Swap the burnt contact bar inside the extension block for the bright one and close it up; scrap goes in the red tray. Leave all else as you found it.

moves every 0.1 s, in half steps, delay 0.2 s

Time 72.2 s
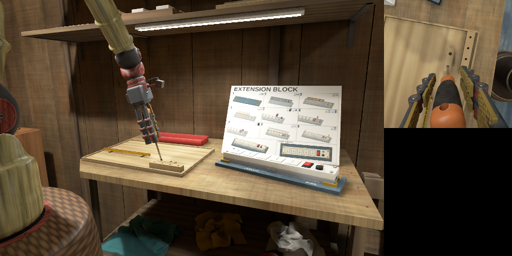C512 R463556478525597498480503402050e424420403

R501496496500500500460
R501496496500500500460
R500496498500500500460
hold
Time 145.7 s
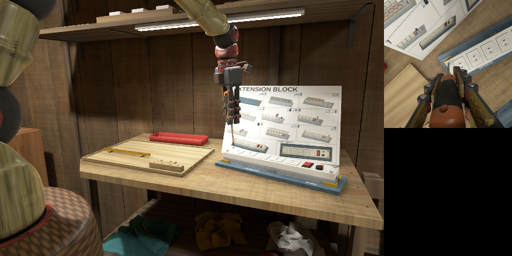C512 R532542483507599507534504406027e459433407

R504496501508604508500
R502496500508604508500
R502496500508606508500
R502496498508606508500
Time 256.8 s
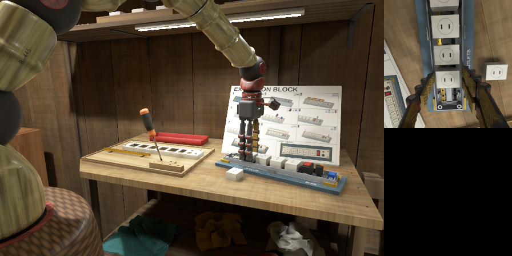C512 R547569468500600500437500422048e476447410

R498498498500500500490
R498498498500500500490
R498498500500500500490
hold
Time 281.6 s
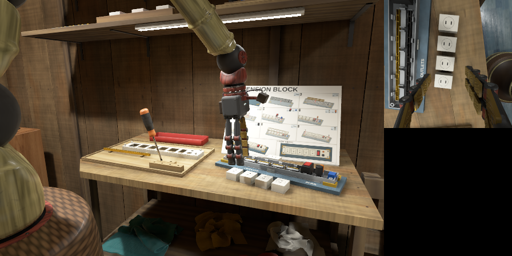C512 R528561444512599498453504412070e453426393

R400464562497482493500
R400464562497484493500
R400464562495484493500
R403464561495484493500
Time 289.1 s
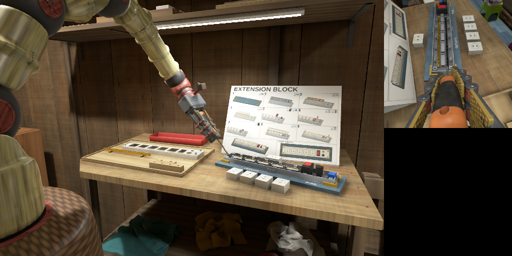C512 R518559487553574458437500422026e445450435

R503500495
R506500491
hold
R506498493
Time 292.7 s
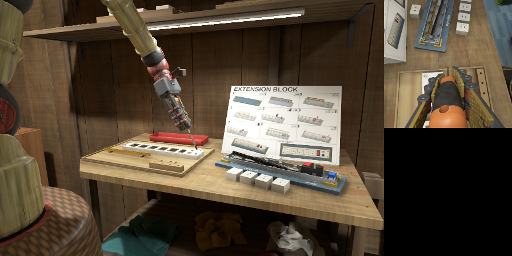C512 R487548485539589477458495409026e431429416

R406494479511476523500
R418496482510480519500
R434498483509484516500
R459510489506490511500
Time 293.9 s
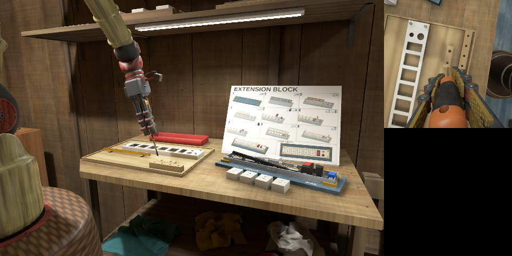C512 R461550479524597495480500402026e423420401

hold
R507506495498500498500
R513516495499500494500
R513516495
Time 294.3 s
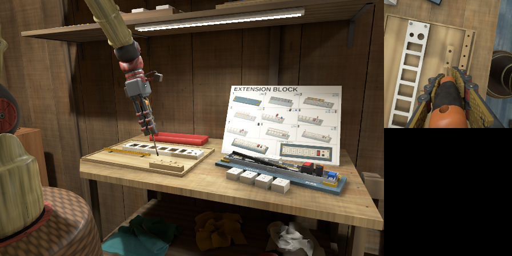C512 R462551479524597494480499402026e423421402

R507508497
R503506497
R503506497
R503504497
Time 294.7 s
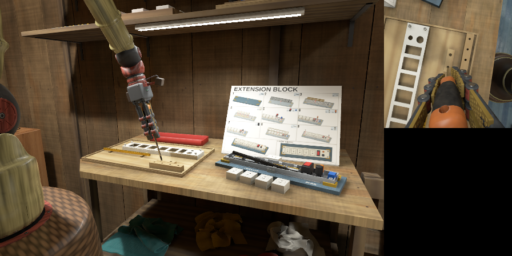C512 R464554479526596494480500402026e424422403

R503504497
R501506496
R501506496
R497504497499500494500
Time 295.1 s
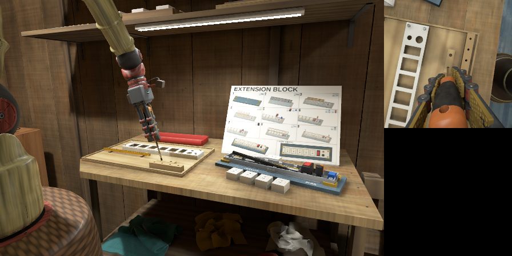C512 R464556479526596494480500402026e424423404

R494500499498500489500
R494500499
hold
hold
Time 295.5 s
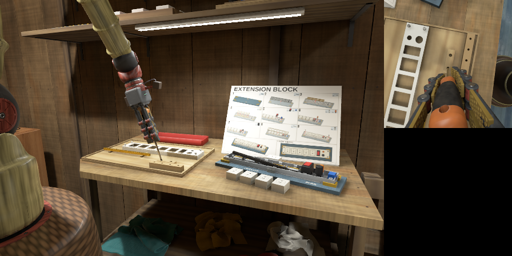C512 R463557479531595494480500402026e423423405

R500496498500500500500
hold
hold
hold
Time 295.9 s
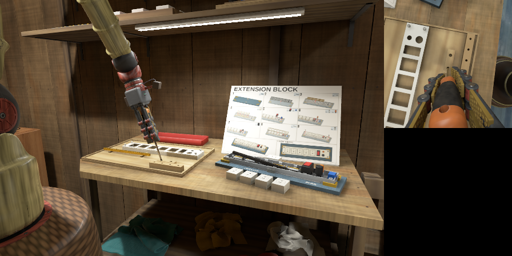C512 R463557479531595493480500402026e423423405

R501496496500500500529
hold
hold
hold
hold
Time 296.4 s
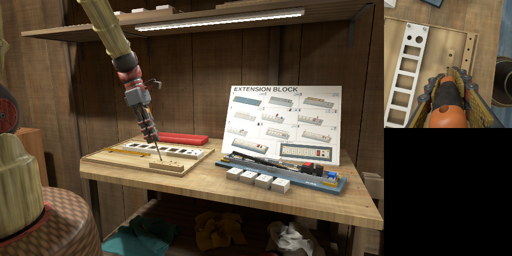C512 R463557479531595493480499402026e423423405

hold
hold
hold
hold
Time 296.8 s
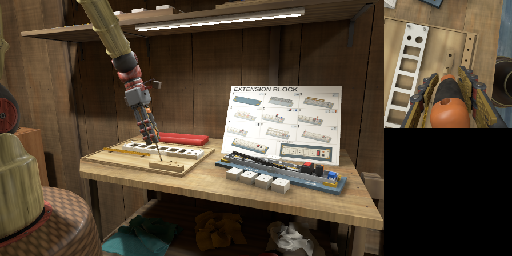C512 R463557479531595493480499402054e423423405

hold
hold
hold
R505484497
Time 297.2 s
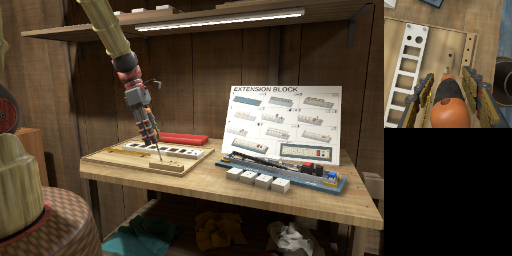C512 R463557479531595493480499402058e423423405

R513468495
R539458488
R567458484502500502465
R582474483503506505500
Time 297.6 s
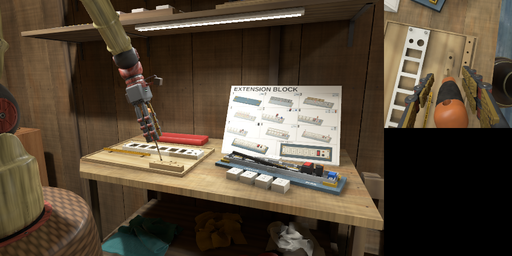C512 R467552478531595493480499402058e424421403

R588492482505510507500
R596510480508516510500
R605518480512520513500
R609522479511522515500
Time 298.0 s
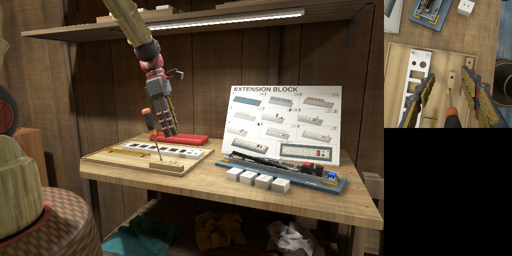C512 R486550475524597495473502404046e432422401

R609520479511522515500
R609520479509522514500
R609522477509522514500
R609522477509522516500
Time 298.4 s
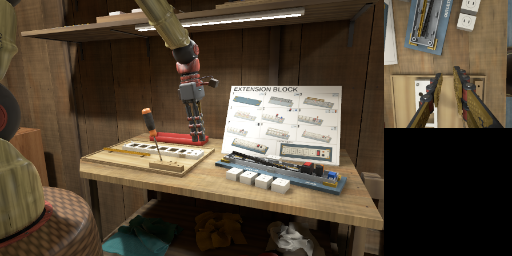C512 R510555471512599499457504410023e448427403

R609522479509522516500
R609522479507522516500
R603520480505520513500
R586518482504518511500
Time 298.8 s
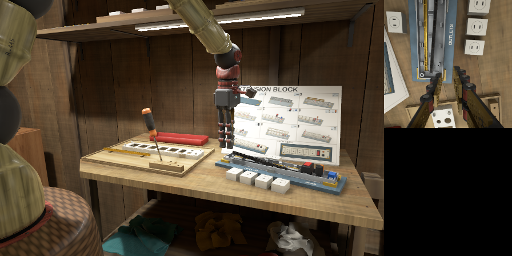C512 R534561467498600504442502419023e467437405

R562512487504514509500
R530504492
hold
R496496499
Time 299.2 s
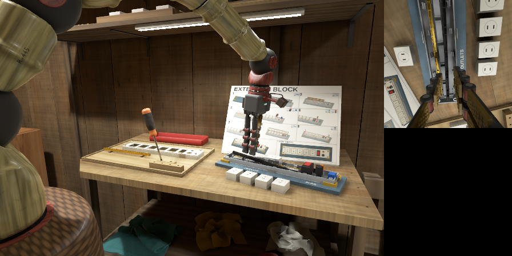C512 R548564465491599507434499425023e478446405

hold
hold
hold
hold
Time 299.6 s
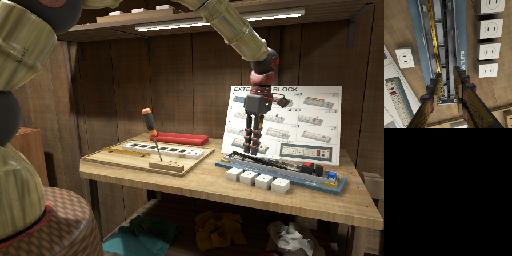C512 R548564465492599507434500425023e478446405

R496496501
hold
hold
hold
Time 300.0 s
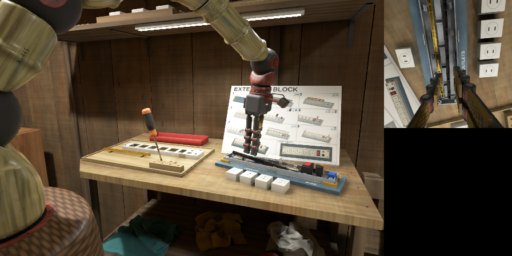C512 R548564465492599507434500425023e478446405

R498520500500502500497
R498540500500502498478
R496534499
hold
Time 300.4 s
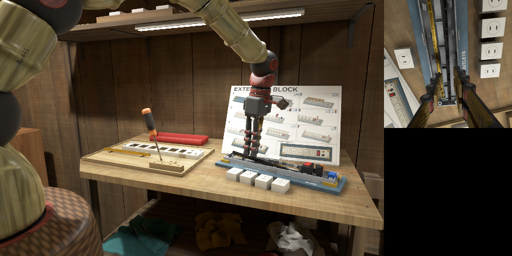C512 R548569465492599507434500425023e479448406

hold
hold
hold
hold
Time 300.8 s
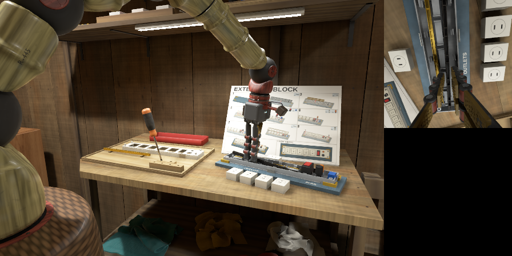C512 R548570465493599507434500425007e479448406

hold
hold
hold
hold
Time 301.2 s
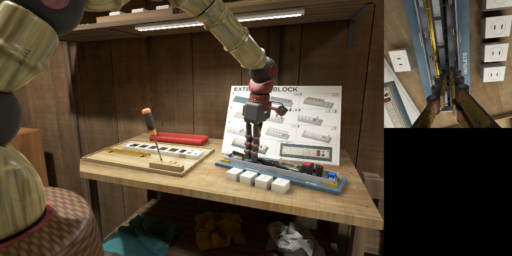C512 R548571465493599507434500425006e479448406

hold
hold
hold
R498494498
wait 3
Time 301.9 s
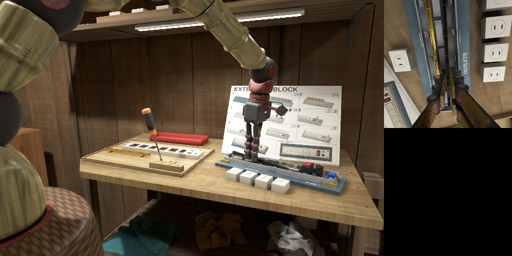C512 R548570465492599507434500425006e479448406

R498474498
R496452499
R490442506
R482452518498498500500
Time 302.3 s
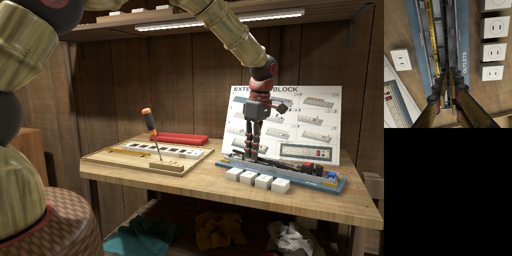C512 R548567465493599507434500425006e479447406

R466470542498496500500
R447488566498494498500
R433496583498492498500
R425494592500490498500
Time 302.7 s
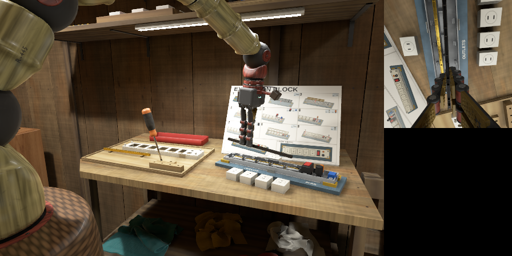C512 R541559474493600506435500424006e473443409

R423494592500490498500
R421496589500492498500
R418498586500492498500
R415498582500490498500
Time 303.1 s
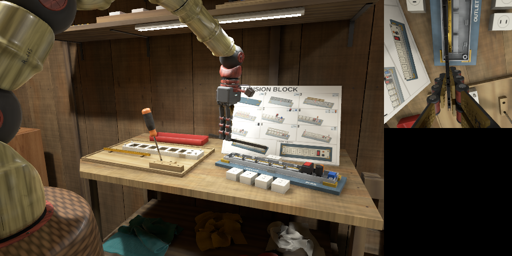C512 R527559491495600504440500420006e467444416

R413496579500490498500
R411494579500492498500
R411496579500492498500
R413498579500490500500
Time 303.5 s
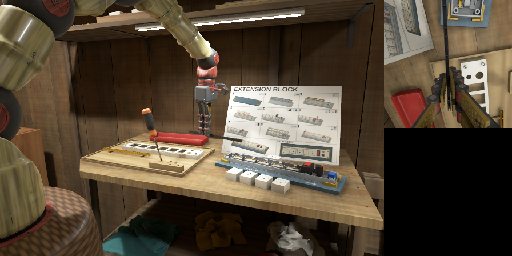C512 R506559512497600503446501416006e456446428

R418500582500490500500
R424502586500490498500
R433510592500492498500
R442514598500492498500
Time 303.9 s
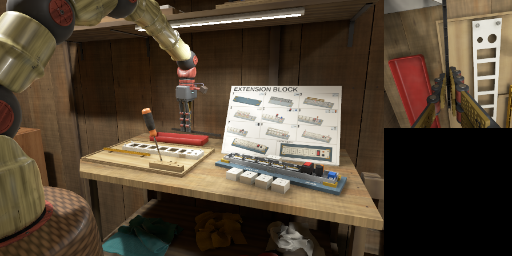C512 R488560531498600502453501412006e448453439

R450518598500492498500
R453518592500492498500
R458514579500492498500
R465510564502494500500
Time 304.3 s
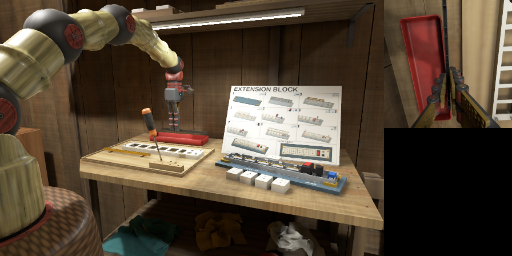C512 R476564552500600500458500409006e444472454

R476506542502496500500
hold
hold
R502492490
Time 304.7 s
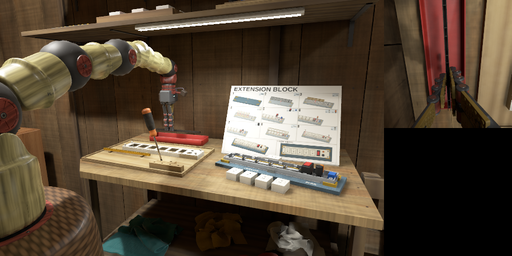C512 R470567563500600500461500408006e441487461

hold
R499514494
R500538492
R500548490
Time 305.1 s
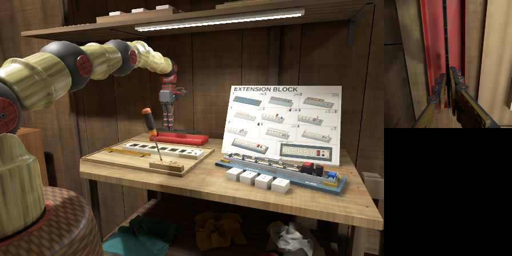C512 R471567563500600500461500408006e442488461

R500540490
R501520494502498498500
R499506494
hold
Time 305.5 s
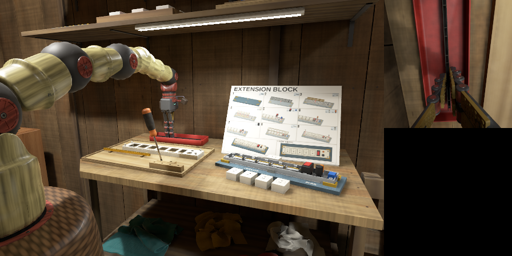C512 R471577562500600500462500408006e442491462

hold
hold
R499496494500500500512
hold
hold
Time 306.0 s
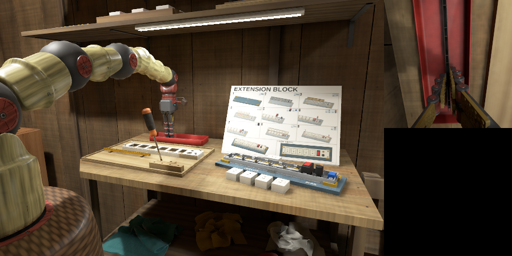C512 R471577562500600500462500407006e442491462

hold
hold
hold
hold
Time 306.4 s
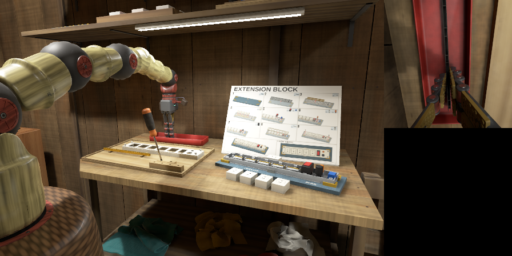C512 R471577562500600500462500407012e442491462

hold
hold
hold
R498468491
R494442490500500500504
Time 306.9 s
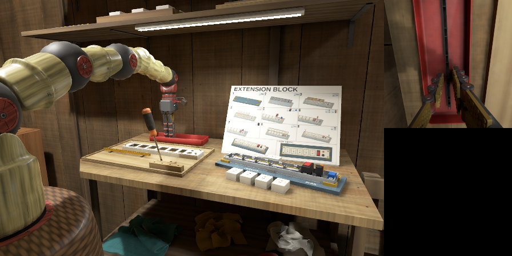C512 R471577562500600500462500407018e442491462

R482442482502502500500
R466468470500502500500
R444484455
R428492447498502498500
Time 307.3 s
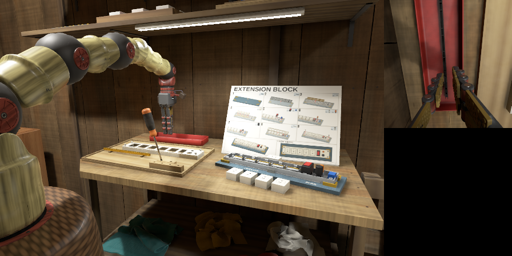C512 R467568559500600501461501408018e439479458

R415494438
R406494432
R403494428498502500500
R401494427498504500500
